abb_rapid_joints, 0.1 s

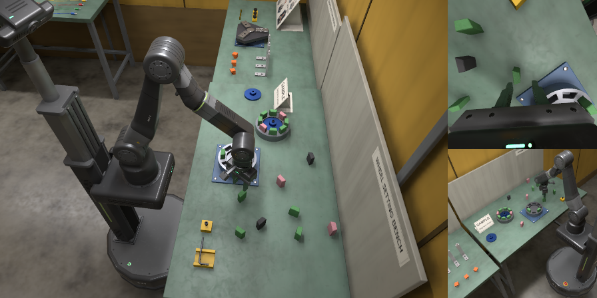R joints -1 32 99 0 49 125, 488 -56 952, 0 1 -100, -83 56 0, 40. Torso joints 478. Base. Camera 508 -704 1949, -8 63 -77, 99 13 0
MoveAbsJ [-1.1,32.1,98.7,0.5,49.1,124.9], vmax, fine, tool0;
g_MoveTo 40.0;
Set_torso [478.2];
Set_base [0.0,0.0,0.0];

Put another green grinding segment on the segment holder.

MoveAbsJ [0.2,33.8,98.1,-0.3,47.8,125.9], vmax, fine, tool0;
Set_base [-0.1,-0.1,0.0];
